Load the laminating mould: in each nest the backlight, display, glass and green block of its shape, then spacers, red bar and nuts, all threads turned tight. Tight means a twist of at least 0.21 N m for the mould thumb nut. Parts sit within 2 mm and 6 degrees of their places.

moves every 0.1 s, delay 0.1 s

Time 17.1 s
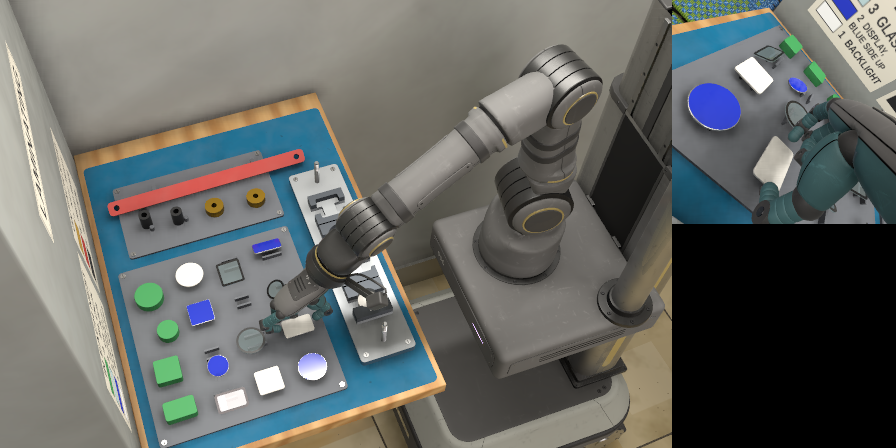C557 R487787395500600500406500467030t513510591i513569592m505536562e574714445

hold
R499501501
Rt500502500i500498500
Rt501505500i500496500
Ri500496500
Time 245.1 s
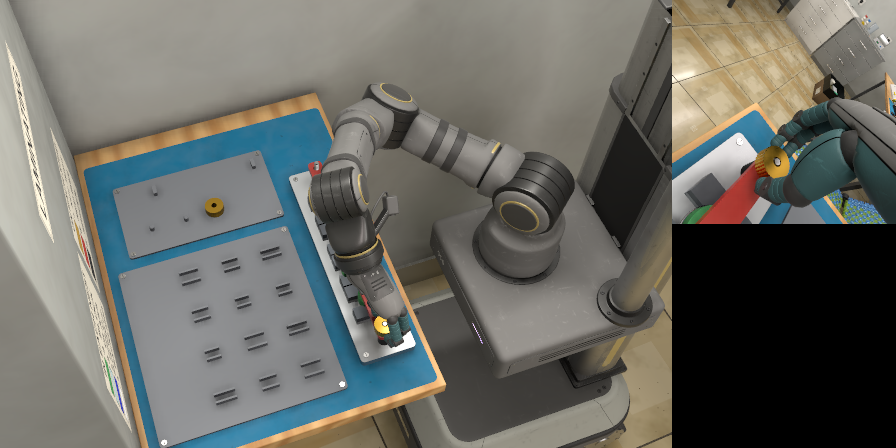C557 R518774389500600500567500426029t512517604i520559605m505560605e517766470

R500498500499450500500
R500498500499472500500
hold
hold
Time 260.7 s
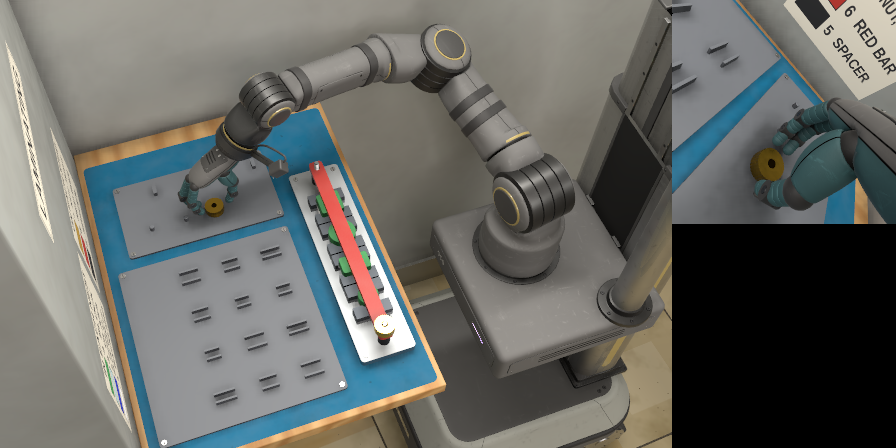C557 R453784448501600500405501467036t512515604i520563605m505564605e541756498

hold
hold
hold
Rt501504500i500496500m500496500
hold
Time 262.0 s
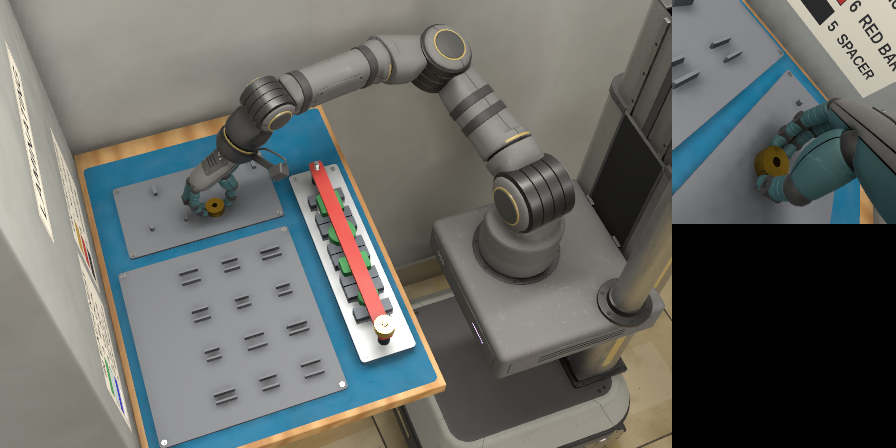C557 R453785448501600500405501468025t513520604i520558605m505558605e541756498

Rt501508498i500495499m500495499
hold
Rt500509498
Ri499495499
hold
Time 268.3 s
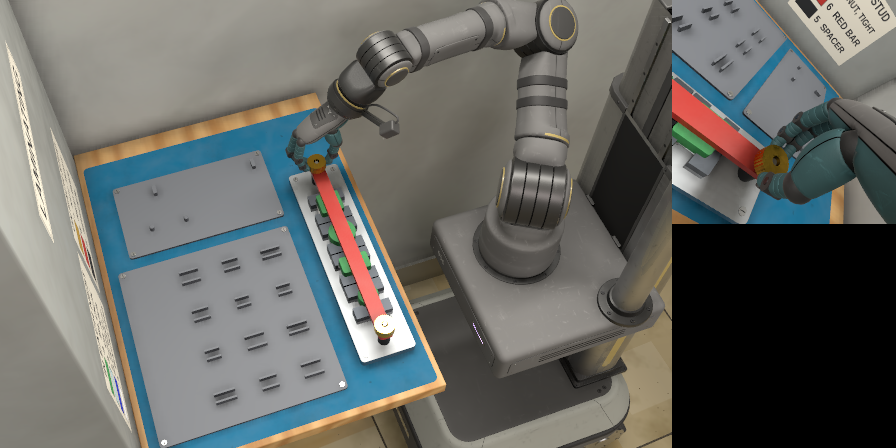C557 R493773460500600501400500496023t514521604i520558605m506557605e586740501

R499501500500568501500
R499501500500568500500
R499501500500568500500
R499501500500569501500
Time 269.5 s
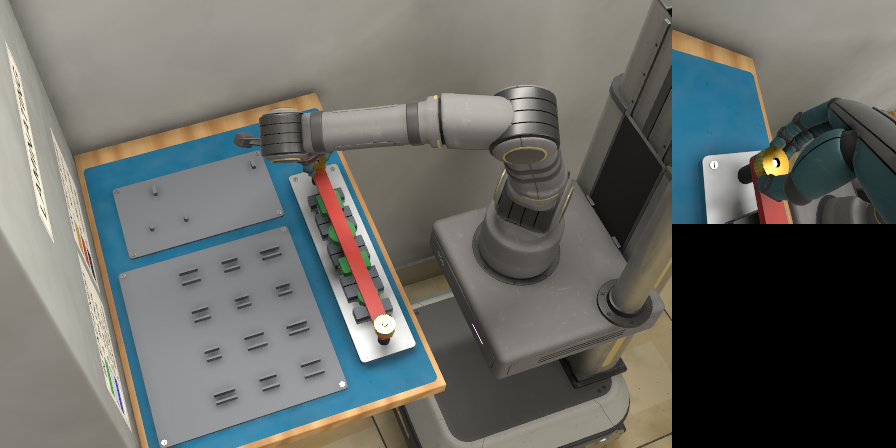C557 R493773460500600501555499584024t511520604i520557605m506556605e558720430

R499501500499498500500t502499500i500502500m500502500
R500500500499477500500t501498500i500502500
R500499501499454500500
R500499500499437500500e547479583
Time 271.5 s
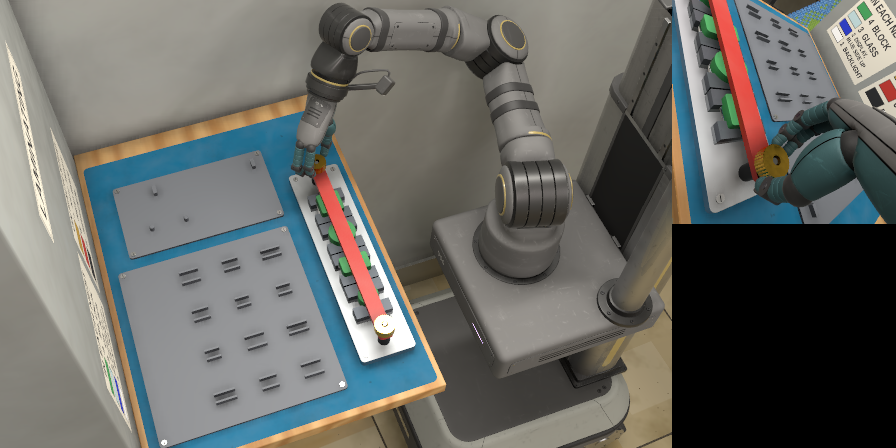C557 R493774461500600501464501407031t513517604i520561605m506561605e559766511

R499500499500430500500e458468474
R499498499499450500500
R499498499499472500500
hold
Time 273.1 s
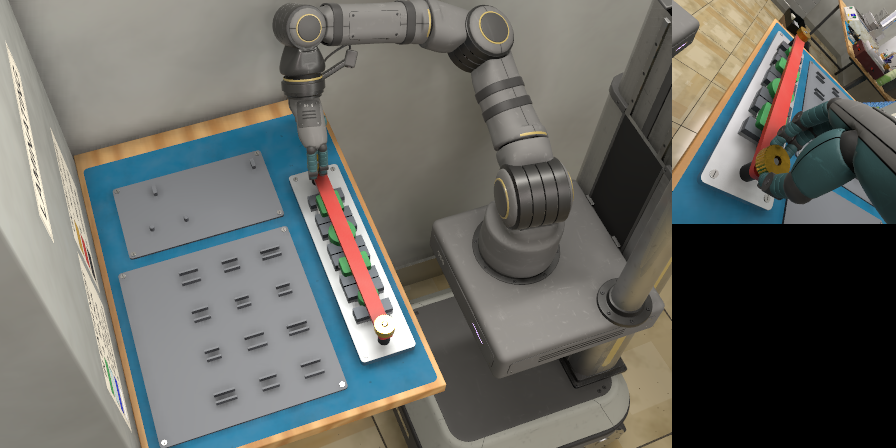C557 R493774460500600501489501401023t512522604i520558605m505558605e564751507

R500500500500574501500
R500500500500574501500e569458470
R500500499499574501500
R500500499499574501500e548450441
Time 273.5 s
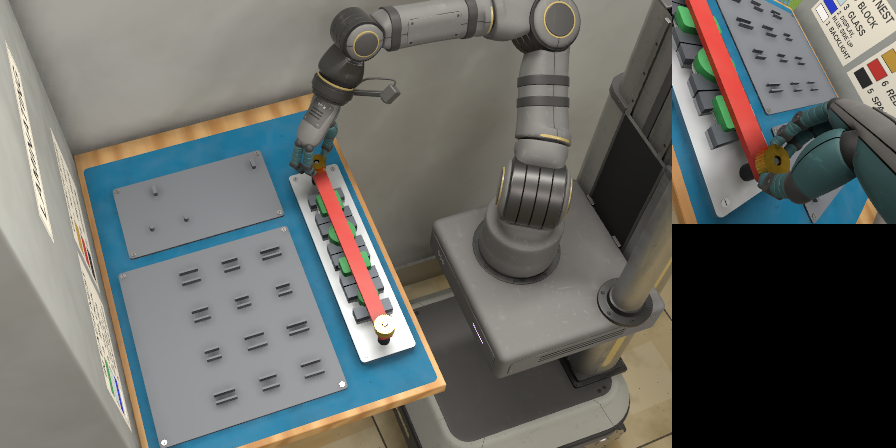C557 R493774460500600501419501441023t512522604i520558605m505558605e587738499

R499501499499574501500e531454440
R499502499500574500500e511464448
R499501499500574500500e491472460
R499501500501574501500e474477469
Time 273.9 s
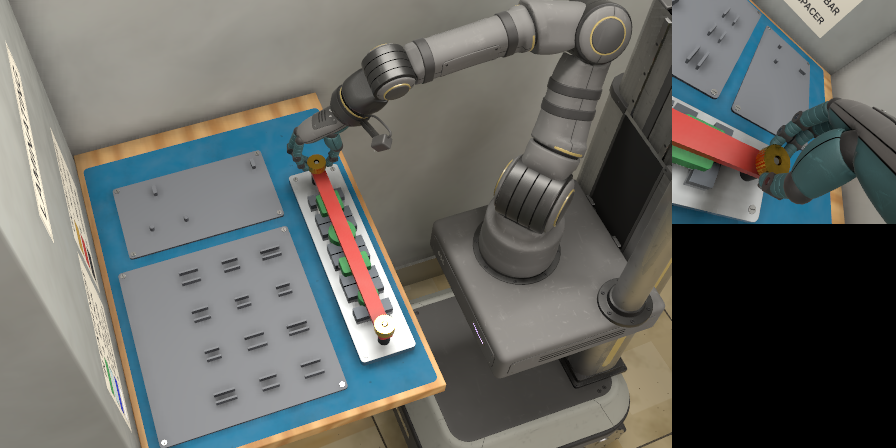C557 R493774460501600500402501520022t512522604i520557605m505558605e593725482

R499501500501574501500e460478472
R498500500501574501500e452479465
R498500500502574501500e450479451
R499500501502574500500t504516496
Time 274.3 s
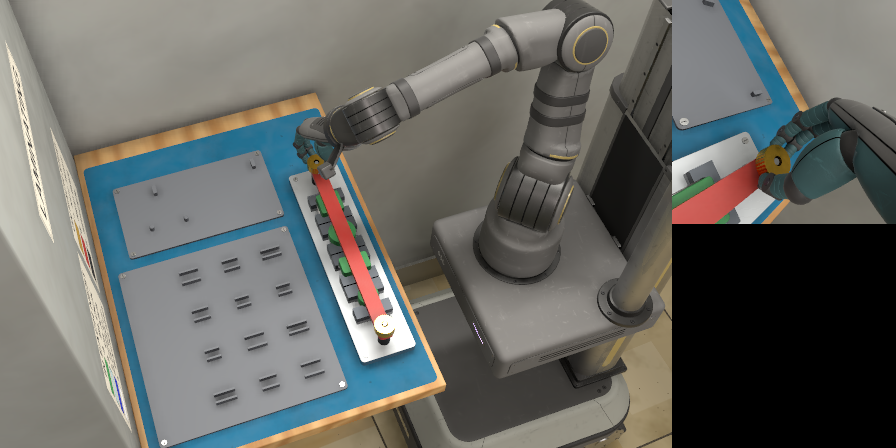C557 R493774460501600498449502586023t512521604i520556605m505557605e580718471

R500500501502575500500
R500499501502575501500e456502387
R499499500502574501500t503518495i499495499m500494498
R498500500501561501500t501509498i499497499m500498499
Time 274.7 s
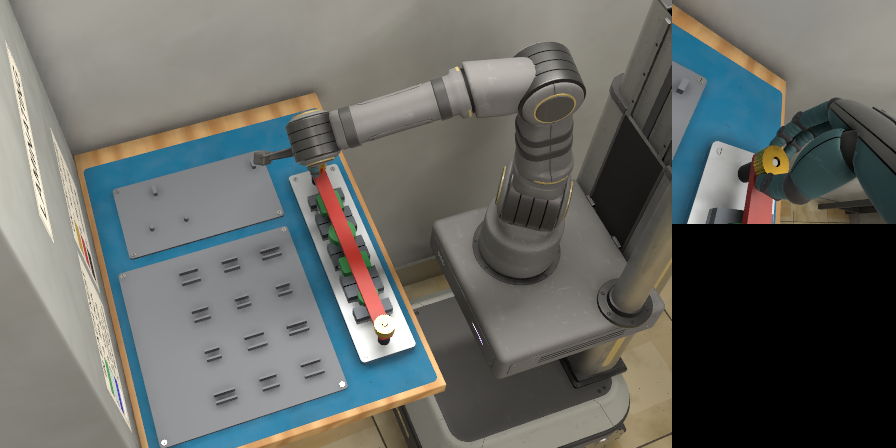C557 R493774460500600500531500595023t513520605i520556605m505555605e566716438

R498501500500538500500t499500500i500500499m500501500
Rt500499500i500501500m500501500
R499500500t501499500i500502500m500501500
R499499500500488500500t501498500i500503501m500502500e510493510
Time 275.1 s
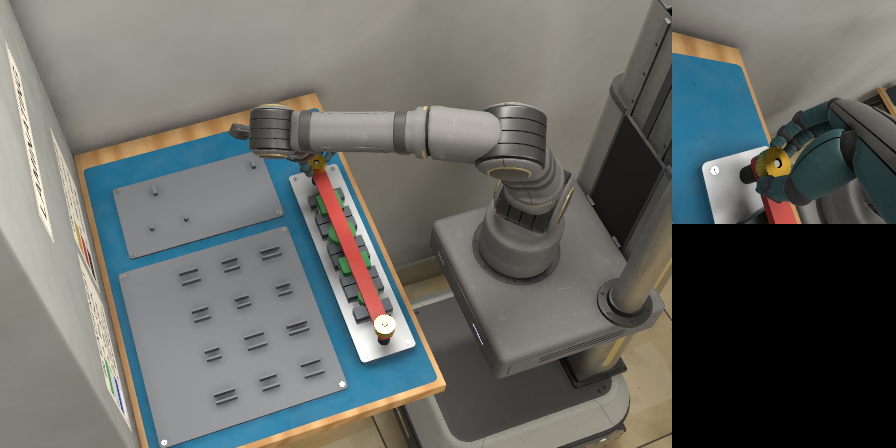C557 R493774460500600500560500580026t512518605i520557604m505557605e557721428

R500499500500465500500i500502500
R500499500500445500500
R500501500499434499500m500501500e546481597
R499503499499430499500e539497614
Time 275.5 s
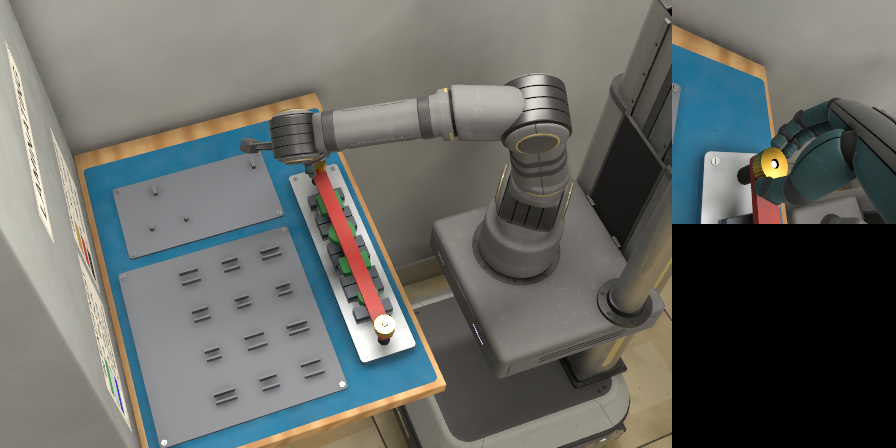C557 R494774460500600500516500599029t512517605i520559605m505559605e569715444

R498502499500428500500i500501501m500501500
R498498499500427502500m500501500e535528603
R499497500500427502500
R499498501500427501500t500501500i500501500
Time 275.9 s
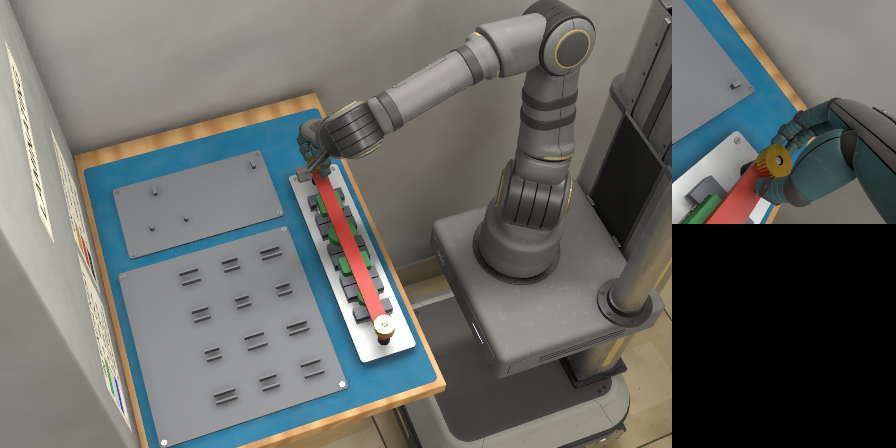C557 R493774460501600500438500578031t512517605i520560605m505560605e580721479

R500499500500428500500
R500499500500427500500m500501500e514561562
R499499500500427500500
R499499501499427500500
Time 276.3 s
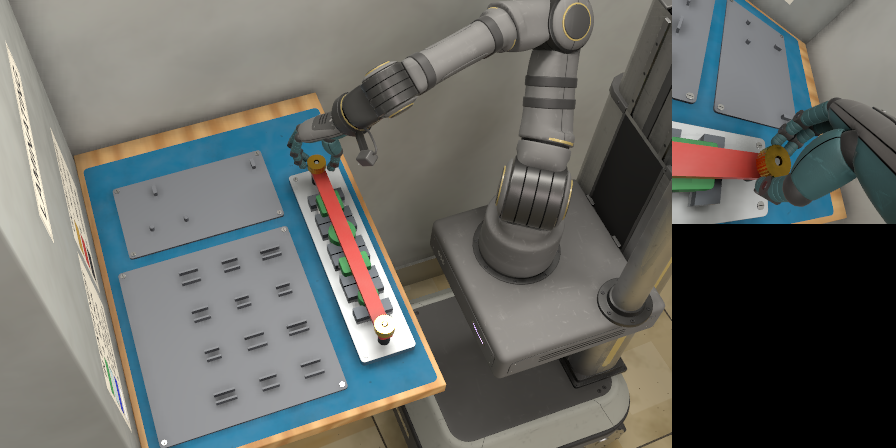C557 R493774460501600500400501508031t513518605i520561605m505561605e585740502

R499500501499427500500
R499501501500427500500
R499501501500426501500
R499501500500426501500e441540505
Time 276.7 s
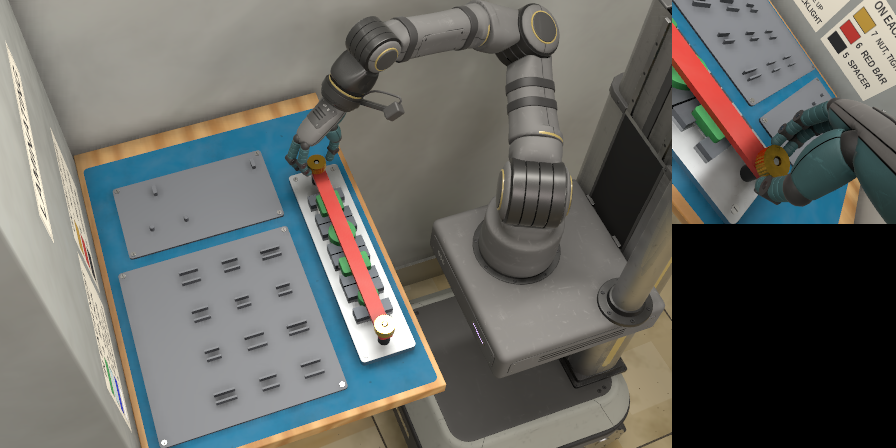C557 R493774460500600500426501432031t513518605i520561605m505561605e574760512

R499500500500426500500
R498501500500426500500e439505485
R499500499500426500500e450482478
R499499499500437500500e463471476
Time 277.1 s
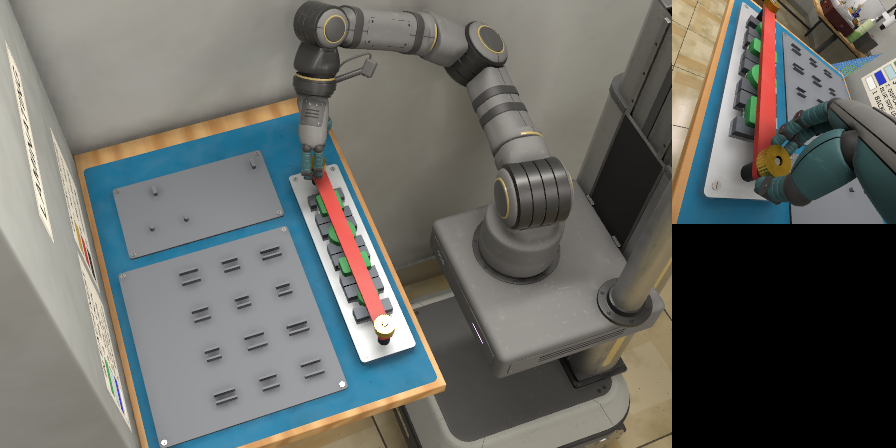C557 R493774461500600500501500400031t513518605i520561605m505561605e554765509

R499498499500459500500
hold
hold
R500500500
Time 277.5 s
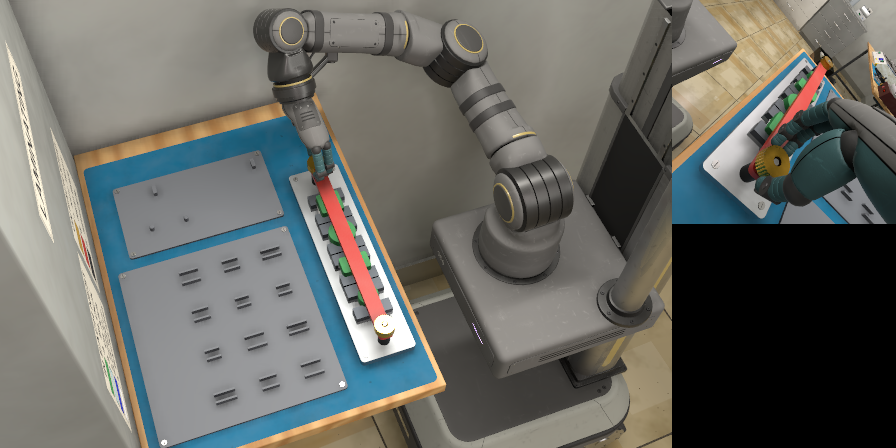C557 R493774460500600500536500407031t513518605i520561605m505561605e549759504

hold
Rt500503500i500498500m500498500
Rt500506500i500495500m500496500e503496500
Rm500496500
Rt500504500i500495500m500496500e505491499
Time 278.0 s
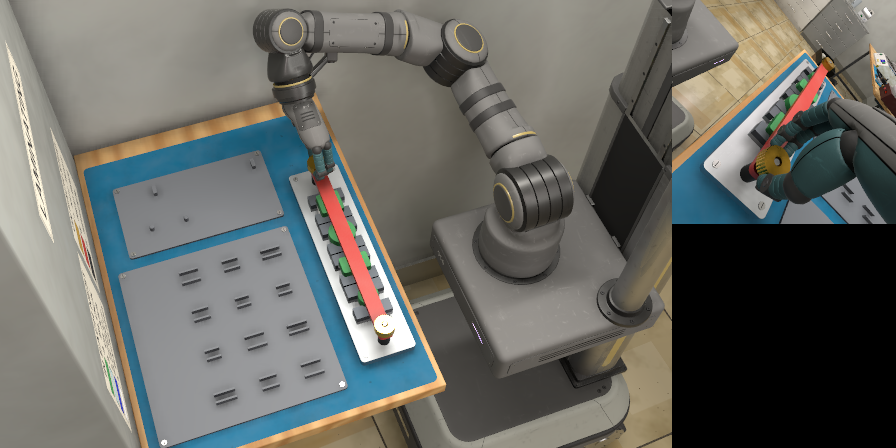C557 R493774460500600500536500407025t513521605i521558606m505559605e549758504

R500499500500503500500t500505498i499498499m500498499
R500500500500522500500t501512497i499495499m500496499
R500500500500544500500t502517495i498493498m500493498
R500500500500562501500
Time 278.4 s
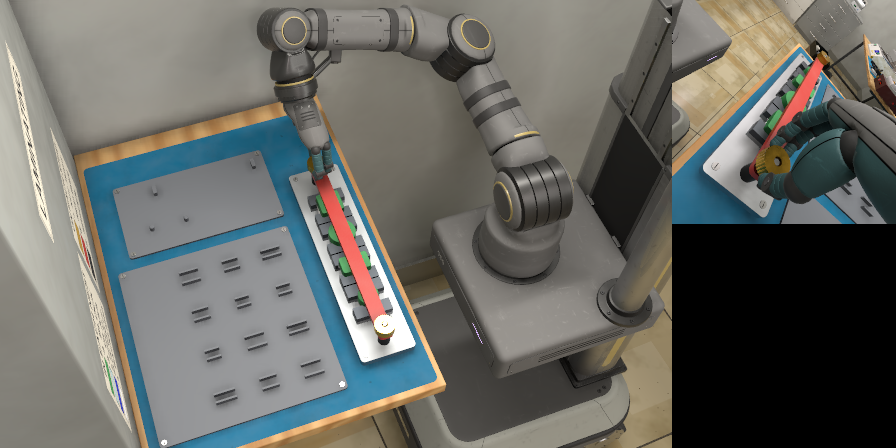C557 R493774460500600501518501402023t512522604i520558605m506558605e555755506

R500500500500570501500t502516495i499491497m499492497
R500500499499572501500
R499500499499573500500i499491498
R499500500499573500500e563454465
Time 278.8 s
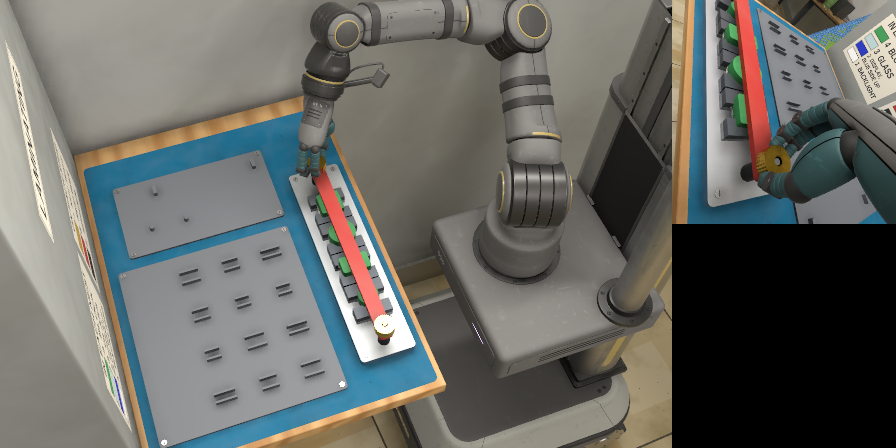C557 R493774460500600501442501419022t512523604i521557605m505558605e579746505

R499500500499573500500
R499501500500573501500e541450441
R499501499500573500500e523457444
R499502500500573500500e502467455
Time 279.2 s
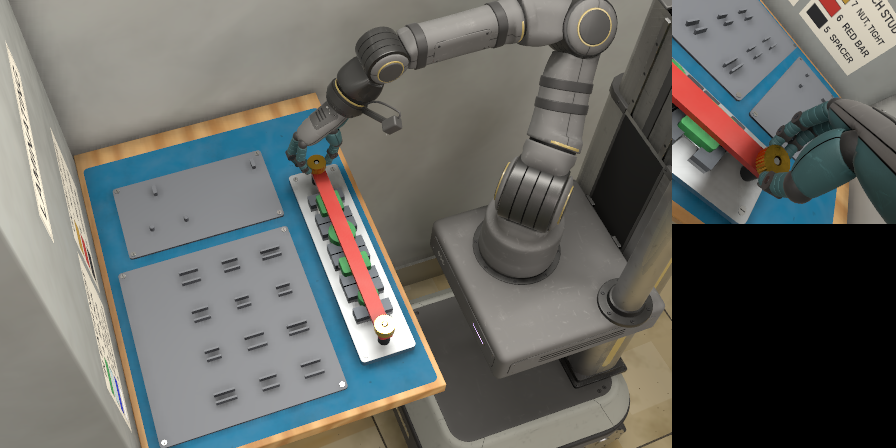C557 R494774460501600501401501488022t513523604i521558605m505558605e594729488

R498501500500573501500e483474466
R498501500500574501500e467477472
R498500501501574501500e455479471
R499500501501574501500e452478458
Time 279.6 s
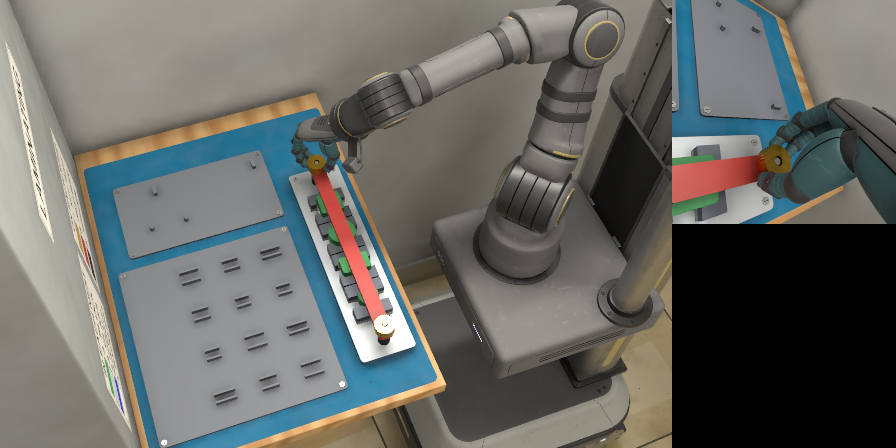C557 R493774460501600499424501565022t513522604i521557605m505557604e586721478

R499500501501574501500
R500500501501574500500m500495499
R500499501501574500500
R500499501501574500500e453508391
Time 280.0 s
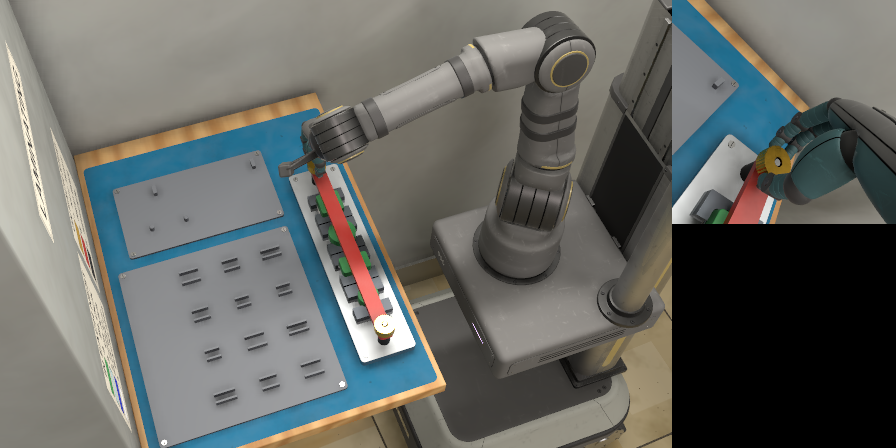C557 R493774460501600499496501600022t513521604i521556605m505556604e571715453

R499499500501572501500t501514497i499495499m500496499
R499500500500553501500t500506499i499498499m500499499
Rt500500499i500501500m500501500
Rt501499500i500502500m500501500
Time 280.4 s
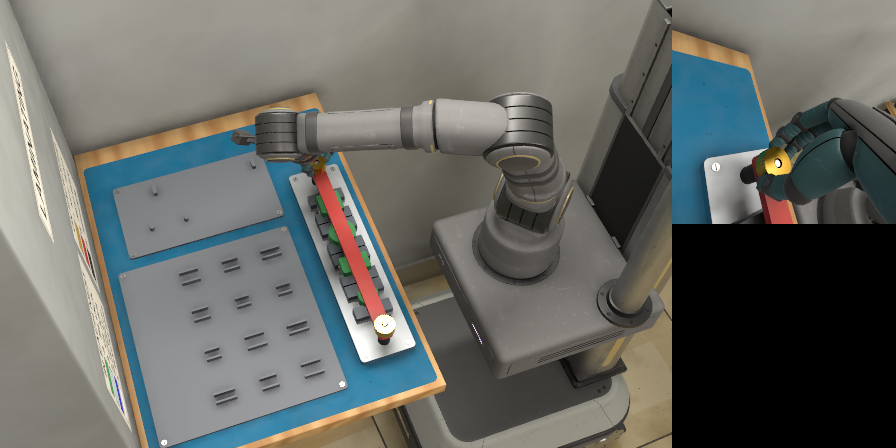C557 R493774460500600501557500582024t511520604i520556605m505557605e558721429

R500500500499500500500t501499500i500502500m500502500
R500499500500479500500t501498500i500503500m500503500e518489517
R500499500500457499500m500502500
R500499500500438499500
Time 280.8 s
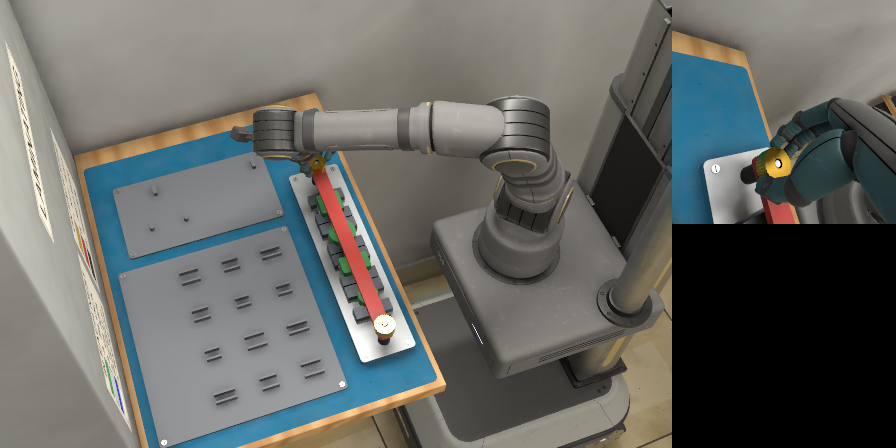C557 R493774460500600500543500590029t512517604i521559605m505560605e562718433

R500501500500430499500e545488607
R498503499499427500500
R498501499499426501500t500501500i500501500e535521609
R498498499499426501500
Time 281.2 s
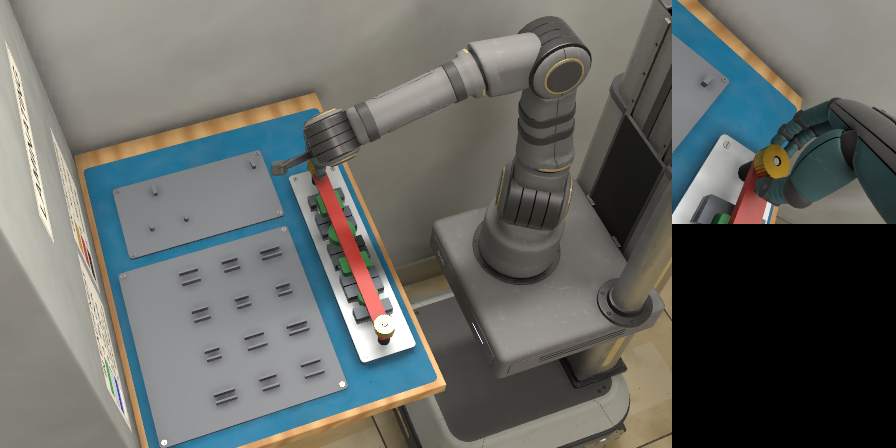C557 R493775460501600500465501594030t512517604i521560605m505560605e575717468

R499498500500427501500m500501500
R499498500500427501500
R500499500500428501500
R500499501500427501500
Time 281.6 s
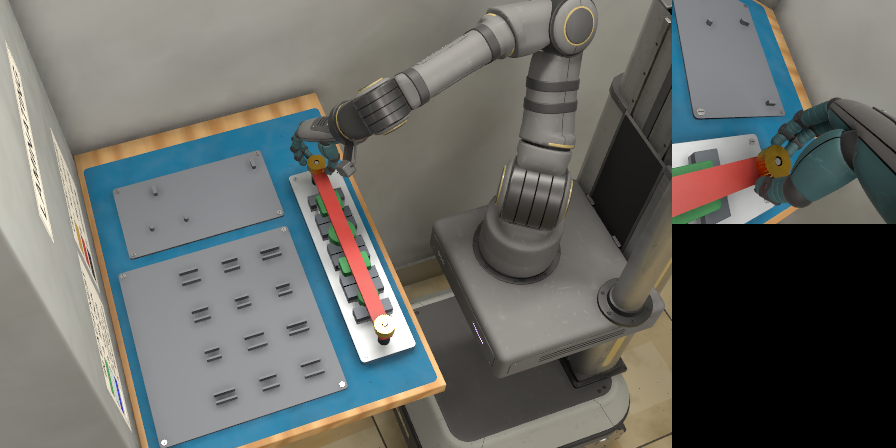C557 R493774460501600500407500537030t513518604i521561605m505561605e584733495

R500500501500427500500
R499500501500427500500
R498500501500427500500
R498500500500427500500i499500500
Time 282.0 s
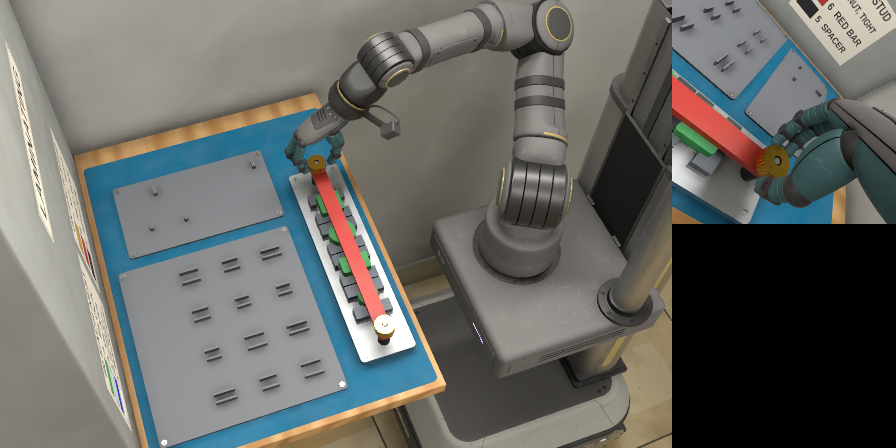C557 R493774460500600500410500457030t513518604i521561605m505561605e579755510

R499500500500426500500e443544508
R499501500500426500500
R499501500500426500500e441513489
R499501500500426500500e449487481
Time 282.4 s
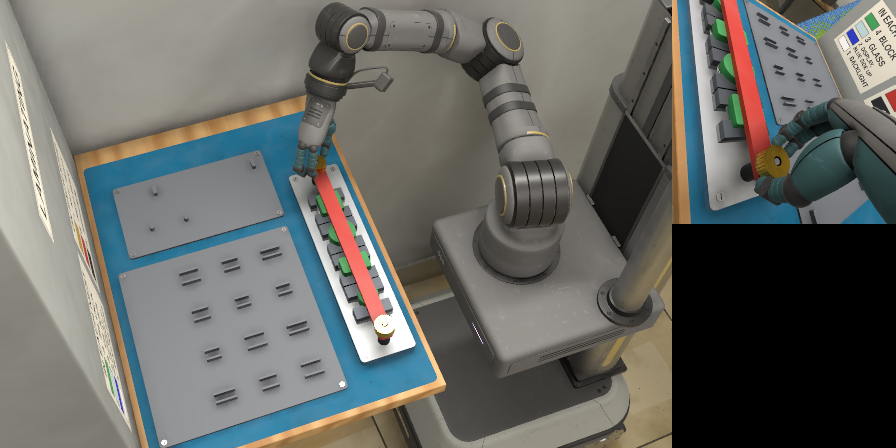C557 R493774461500600500471500404030t513518604i520561605m505561605e560767511

R499500499500429500500e458469475
R499498499499447500500e471470478
hold
hold
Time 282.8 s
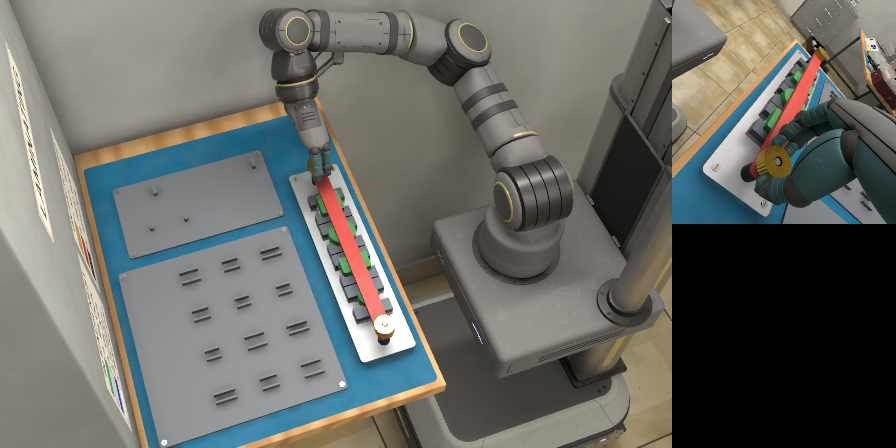C557 R493774460500600500535500406030t513518604i520561605m505561605e549759504

hold
hold
hold
Rt500504500i500496500m501496500
Re503494499
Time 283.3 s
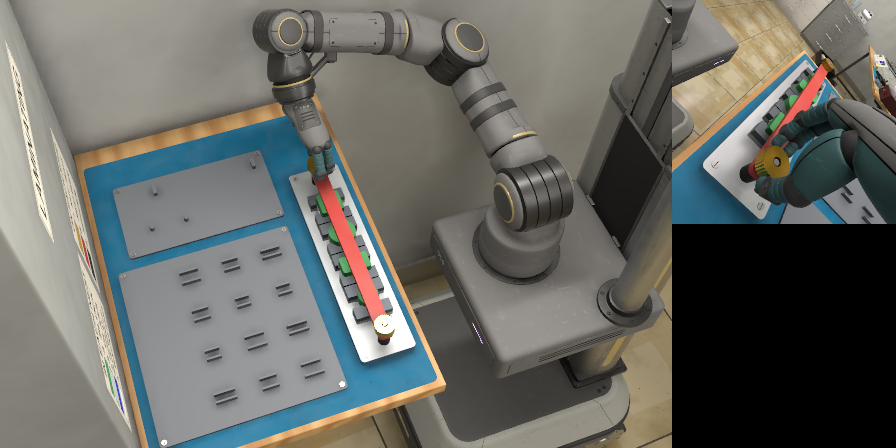C557 R493774460500600500537500407029t513518604i520560605m505560605e549758504

Rt500504500i500496500
R500500501500504500500t500501500i500499500m499500500e509490500
R500501501501524500500t501508498i500497499m500497499e526489507
R500501500501546500500t501514496i499494498m500494498
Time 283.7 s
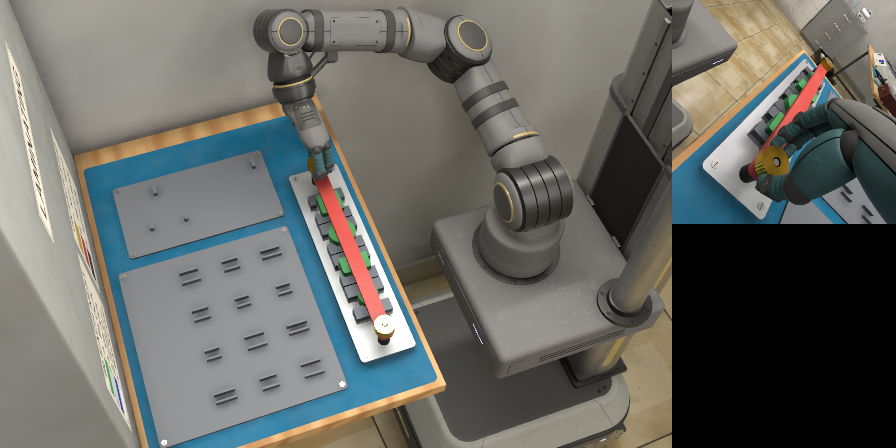C557 R493774460500600500531500405025t512521604i520559605m505559605e552755504

R500501500500563500500t502515496i499492498m500493498
R500500500499571500500i499492498m499492497
R500500500499573501500
R500500500500574501500e571460477
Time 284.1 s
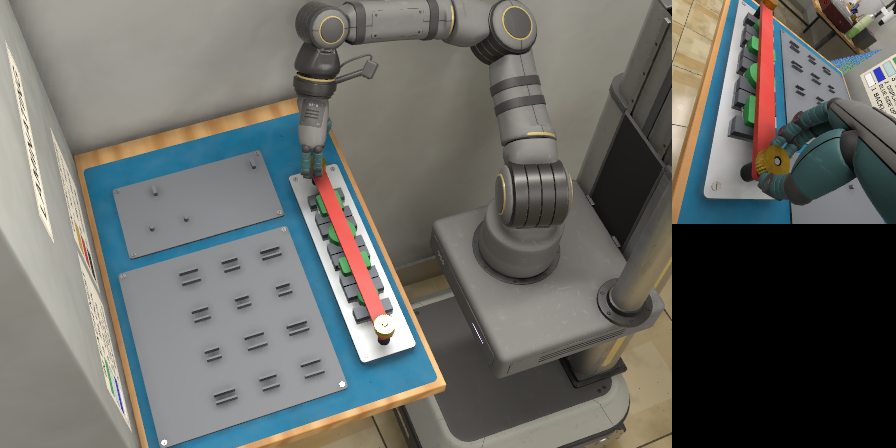C557 R493774460500600501459501409023t512522604i520558605m505558605e573748506

R500501500500574501500i499492498m500493498e563455464
R499500500499574501500
R499501500499573501500e540450439
R499502499499573500500e521458442
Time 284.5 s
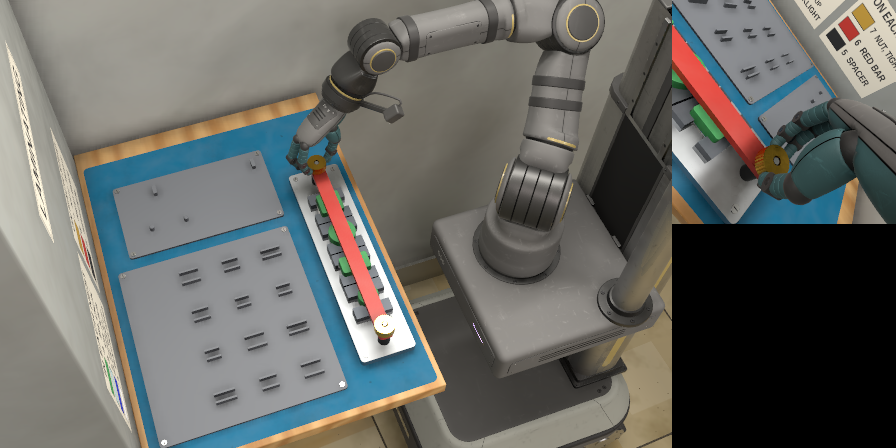C557 R493774460500600501405500469023t513522604i520558605m505558605e592732492

R499502499500573500500e501468454
R499502500500573500500e482475466
R499502500501574501500e466478472
R498501500501574501500e455479470
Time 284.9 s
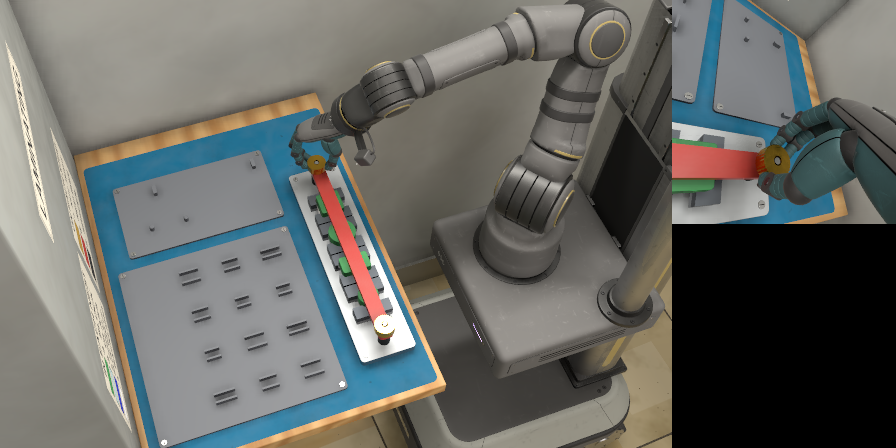C557 R493774460501600499413502549023t513522604i520558605m505557605e589722479

R499501500502574501500
R499500501502574501500
R499500501502574500500
R499500501501574500500
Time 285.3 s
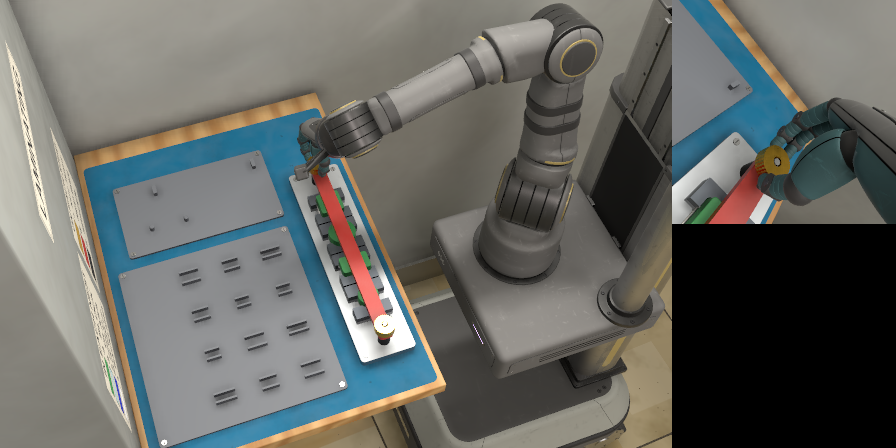C557 R493774460501600499477501597023t512521604i520557605m505556604e575715460

R499500500501574501500e450510400
R499500500501570501500t502512497i499496499m500497499
R498501500501550500500t501504500i500499500m500499500
R498501500500527500500t500499500i500501500m500501500
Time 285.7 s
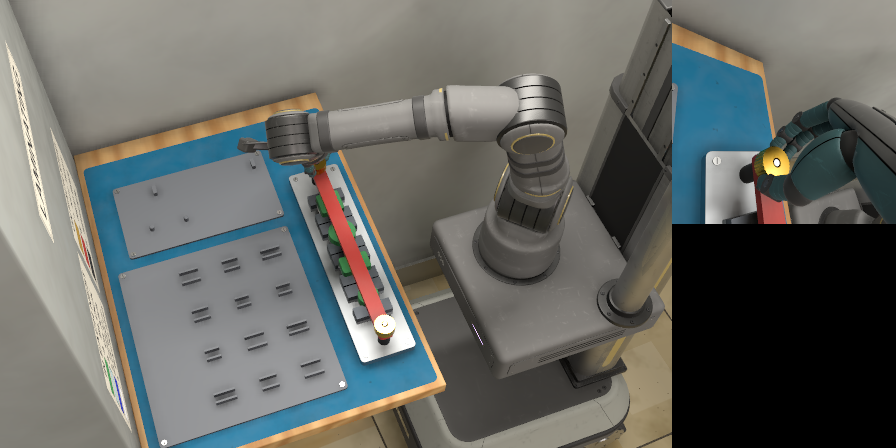C557 R493774460500600501552500585024t512520604i520557605m505557605e560719432

Ri500501500m500501500
R499500500499498500500t501499500i500502500m500501500e501501495
R500499500500477500500e520490511
R501499500500455500500
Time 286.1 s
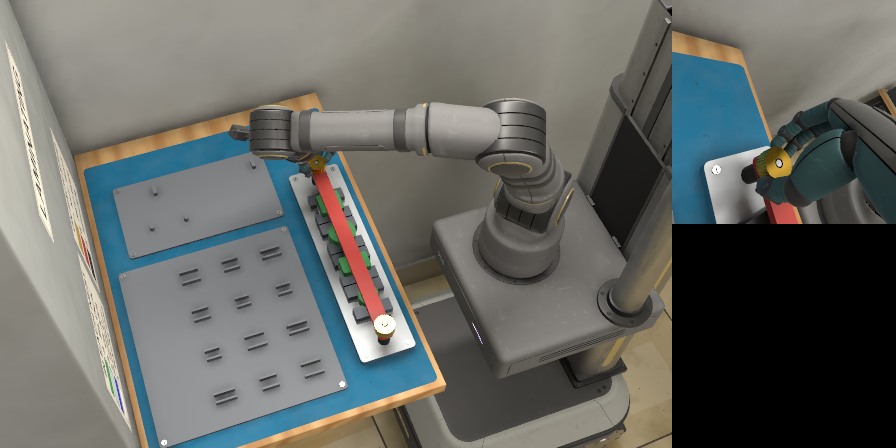C557 R493774460500600500554500584028t512518604i520559605m505558605e559720430

R501500500500440499500
R500502500499435499500e540488608
R498504500499433499500
R497501499499431501500
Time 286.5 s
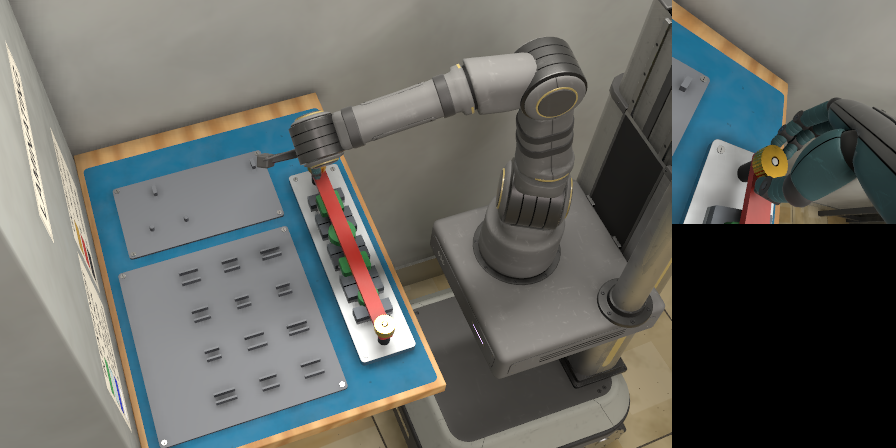C557 R493775460502600500487501599028t513518604i520559605m505558605e572715459

R498498499500429502500m500501500e532535598
R499498500500428501500
R500498501500427501500m500501500
R500499501500427501500e521560567
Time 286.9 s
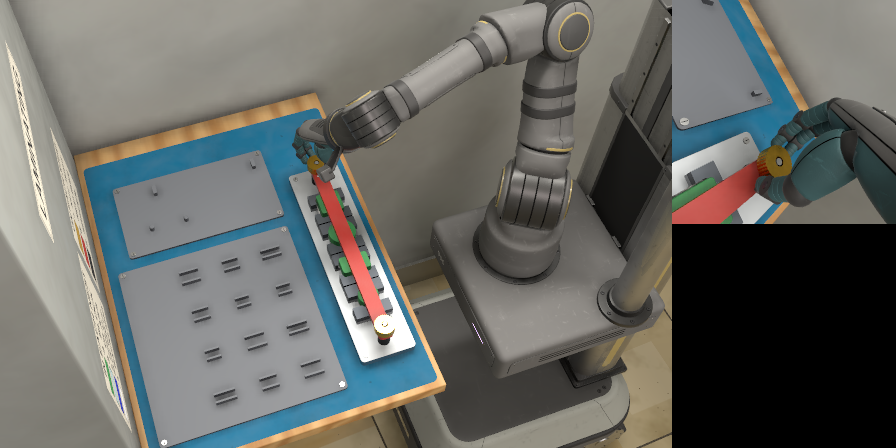C557 R493774460501600500419501559028t513518604i520559605m505559605e581728489

R500499501500427501500i500501500m500501500
R500499501500427501500
R499499500500427500500
R499500500500427500500
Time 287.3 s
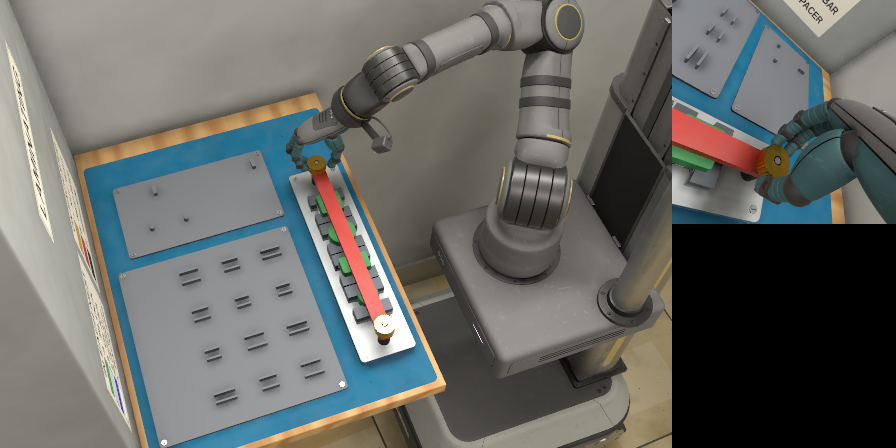C557 R493774460500600500402500480029t513518604i520560605m505560605e582749507

R498501500500426500500
R499501500500426500500
R499501500500426500500e440534500
R499500500500426500500e441517491
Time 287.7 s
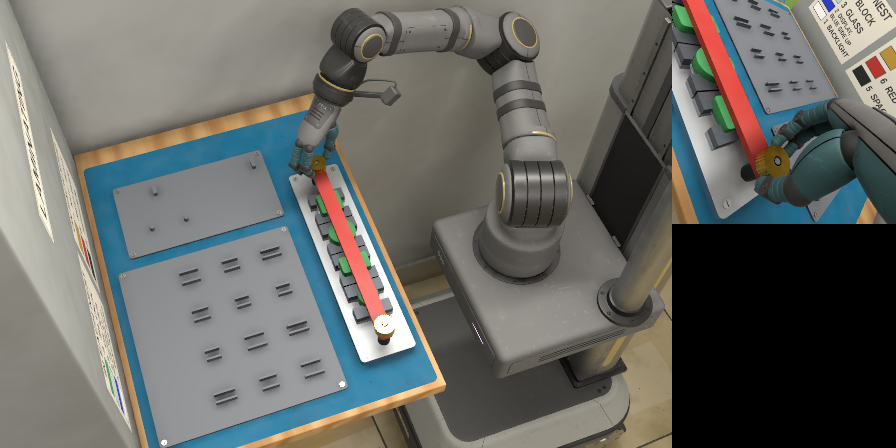C557 R493774460500600500448500414029t513518604i520560605m505560605e566765512

R499501500500426500500e448493483
R499500500500427500500i500501500m500501500e456472476
R499499500499443500500e469469477
R499498500499466500500t500499500
